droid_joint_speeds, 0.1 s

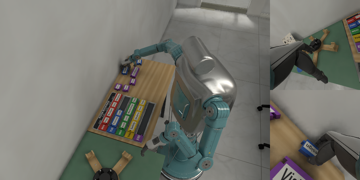R joints -24 63 10 71 63 -25 14, 329 -679 21, 4 -2 -100, 86 -50 4, 28, tips 15 17 124, 15 76 125, 7 43 71. L joints 20 27 -10 140 22 -110 29, 402 237 227, 0 0 -100, -100 0 0, 96, tips 15 12 123, 21 -106 124, 4 -106 125. Torso joints 374. Base. Camera 655 804 1450, -18 -64 -75, -96 29 -2

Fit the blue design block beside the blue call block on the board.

[-0.61, 0.25, 0.42, 0.41, 0.23, -0.09, -0.14, 0.86, 0.000, 0.000, 0.000, 0.000, 0.000, 0.000, 0.000, 0.000, -0.013, 0.01, 0.00, -0.01, -0.01, 0.00, 0.00, 0.00, 0.00, 0.000, 0.000, 0.000, 0.000, 0.000, 0.000, 0.000, 0.000, 0.000, 0.000, 0.000, 0.000, 0.00]
